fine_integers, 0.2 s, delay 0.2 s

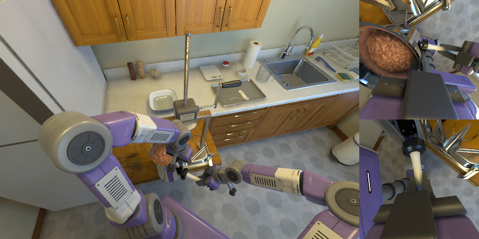R 293 87 186, -19 50 -84, 98 10 -17, 18. L 282 194 302, 1 -4 -100, 9 -100 4, 8. Camera 35 42 966, 53 33 -78, 53 -85 0
29327,8695,18576,-17943,-18932,-3275,1810,28226,19425,30206,30988,1419,100,823

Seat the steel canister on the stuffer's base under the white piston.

30017,4575,16895,-20418,-16302,-4494,0,31549,14128,28327,31123,-2747,42,0
